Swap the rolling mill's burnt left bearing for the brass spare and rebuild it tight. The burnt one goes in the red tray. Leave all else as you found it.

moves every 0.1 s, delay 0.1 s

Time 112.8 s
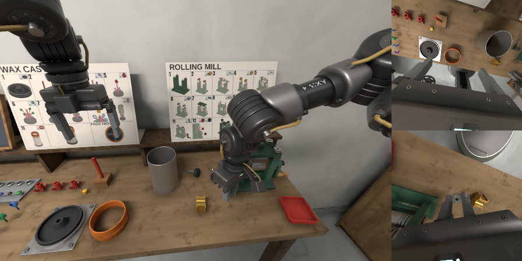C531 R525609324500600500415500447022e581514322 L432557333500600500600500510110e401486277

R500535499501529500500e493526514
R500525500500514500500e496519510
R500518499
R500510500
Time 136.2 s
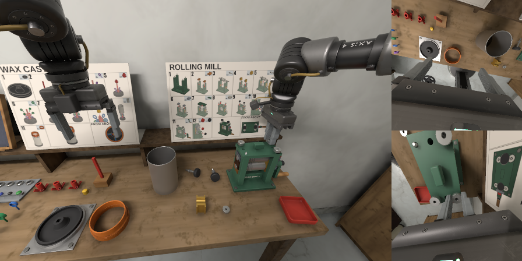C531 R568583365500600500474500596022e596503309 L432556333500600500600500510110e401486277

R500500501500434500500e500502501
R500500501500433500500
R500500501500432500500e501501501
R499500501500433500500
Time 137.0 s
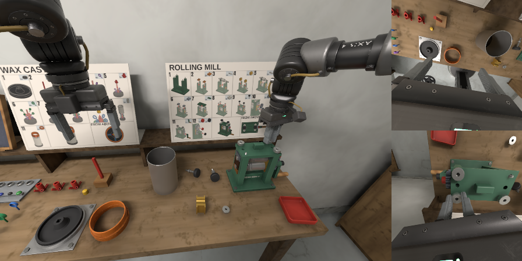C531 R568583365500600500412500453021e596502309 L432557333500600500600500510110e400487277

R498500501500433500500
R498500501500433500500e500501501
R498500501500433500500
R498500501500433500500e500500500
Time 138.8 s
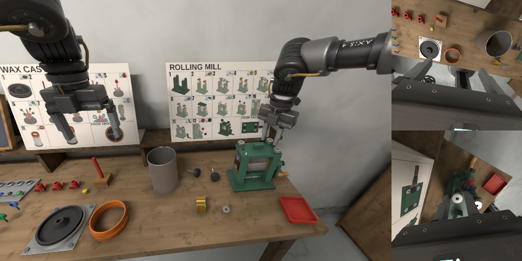C531 R568583365500600500568500427034e596502308 L432557333500600500600500510110e401486277

R500500500500548500500
R500500500500563500500
R500500500500566500500
R500500500500567500500e503504502
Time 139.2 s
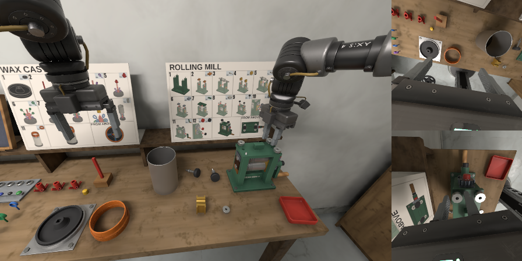C531 R568583365500600500523500403034e597504310 L432557333500600500600500510110e401486277

R500500500501567500500
R500500499501567500500e500498498
R500500499500567500500
R500499500500567500500e498498498
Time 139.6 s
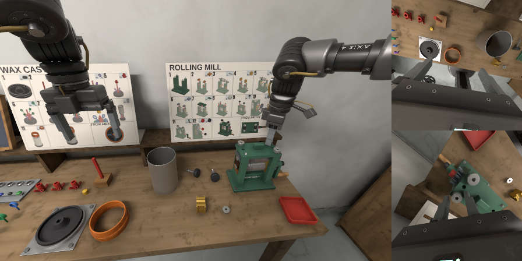C531 R568583365500600500438500421034e598506311 L432557333500600500600500510110e401487277

R500500500500567500500
R500500500500567500500e500498499
R500500499500567500500e501500500
R500499499500567500500e499497498
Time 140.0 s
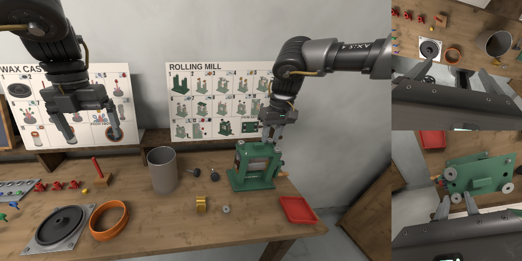C531 R568583365500600500401500511034e598506311 L432557333500600500600500510110e401486277

R500500500500567500500
R500500500500567500500e499498499
R500500500500567500500
R500499500500567500500e499497499
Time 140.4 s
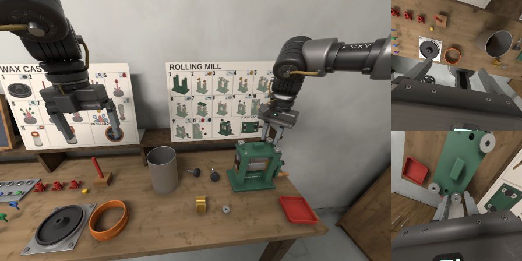C531 R568583365500600500437500578034e598506311 L432556333500600500600500510110e401486277

R500500500500567500500e500500500
R500500500500567500500e498497498
R500500499500567500500
R500500500500567500500e499499500
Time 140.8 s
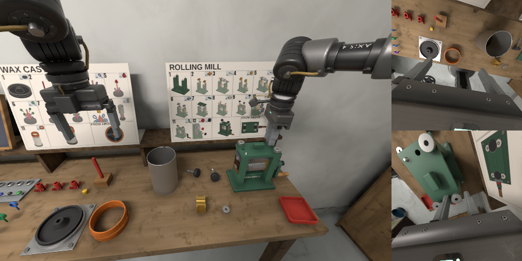C531 R568583365500600500522500597034e598506310 L432557333500600500600500510110e401486277

R500500500500563500478
R500500500500542500500
R500500499500519500500
hold
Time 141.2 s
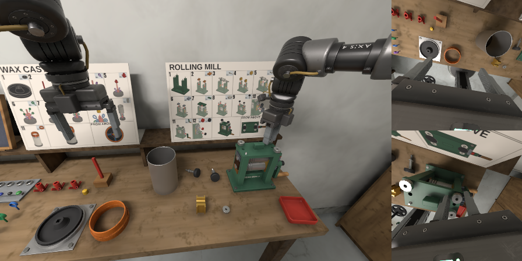C531 R568583365500600500585500553034e599507311 L432557333500600500600500510110e401486277

hold
hold
R499499500500496500500
R499499500500475500500e496494497
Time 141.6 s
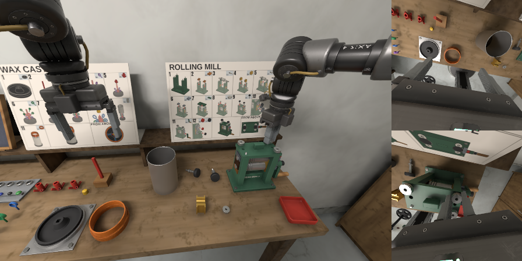C531 R568583365500600500587500550022e599507311 L432557333500600500600500510110e401486277

R500499500500451500500
R500499500500437500500
R499499500500433500500 L499500500
R499499500500433500500
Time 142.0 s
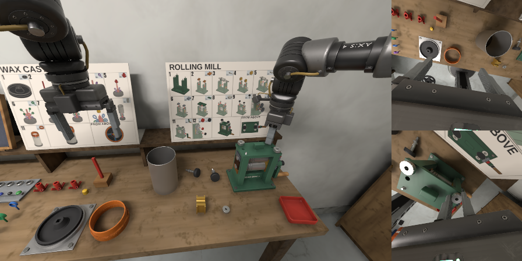C531 R568583365500600500550500587022e598504310 L432557333500600500600500510110e401486277

R499499500500432500500e495494498
R499499501500433500500e498498500
R499499501500434500500e500501501
R499499501500433500500
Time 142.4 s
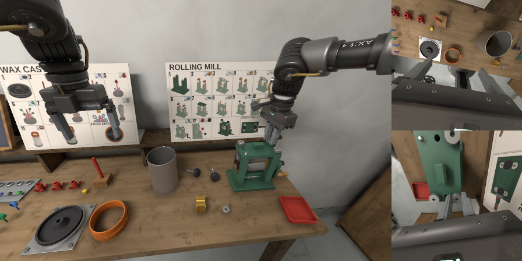C531 R568583365500600500463500593022e596502309 L432557333500600500600500510110e400486277

R499499501500433500500e500501501
R499499501500433500500
R499499501500433500500e501502502
R499499501500433500500
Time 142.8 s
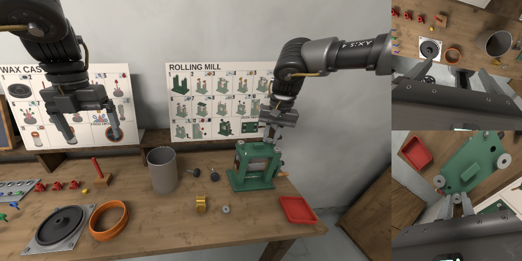C531 R568583365500600500402500518022e596502309 L432557333500600500600500510110e400486277

R499499501500433500500e500501501
R499499501500434500500e500501500
R498499501500434500500
R498499501500433500500e500501500
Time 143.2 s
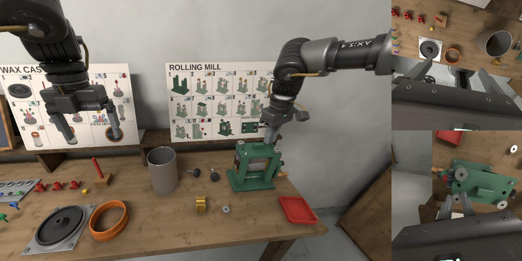C531 R568583365500600500418500443022e596503309 L432557333500600500600500510110e400487277

R498499501500433500500
R500499500500433501500e504503501 L500500500
R500499500500433501500
R500498500500433501500e499498499
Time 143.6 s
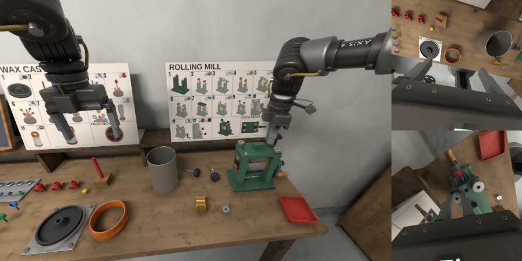C531 R568583365501600500493500400021e596502309 L432557333500600500600500510110e401486277

R500497501500437500500e497496498
R500497501500458500500
hold
hold
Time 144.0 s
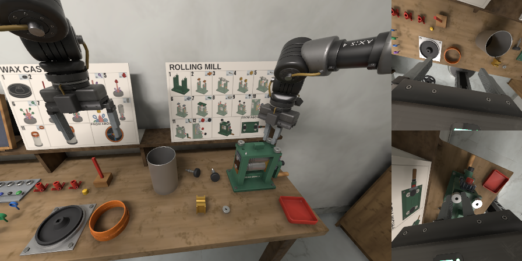C531 R568583365500600500566500425021e596502308 L432557333500600500600500510110e401486277

hold
R500497501500500500513
hold
hold
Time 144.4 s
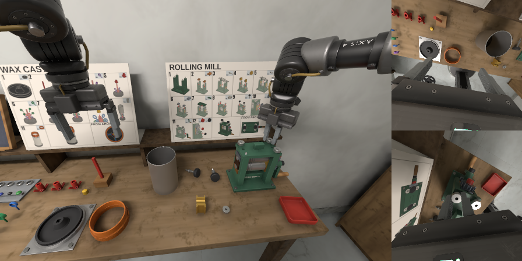C531 R568583365500600500569500428021e596502308 L432557333500600500600500510110e401486277

hold
R500500500500505500500
R500502500500526500500
R500503500500549500500
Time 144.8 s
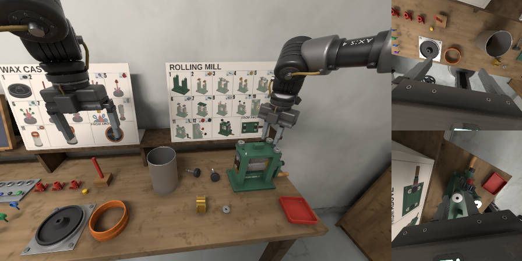C531 R568582365500600500565500424034e595501308 L432557333500600500600500510110e401486277

R500502499500562500500
R500500500500566500500
R500500500500567500500e502504502
R500500500500567499500
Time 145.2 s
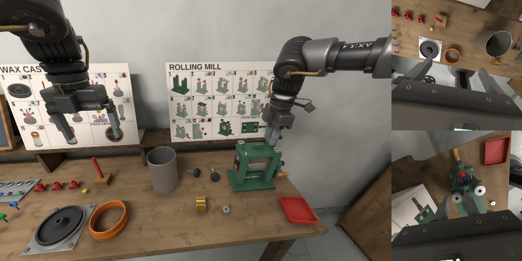C531 R568583365500600500478500403034e598506310 L432557333500600500600500510110e401486277

R500500499500566499500e499498499
R500500499500567500500
R500500500500567500500e500499499
R500500500500563500478
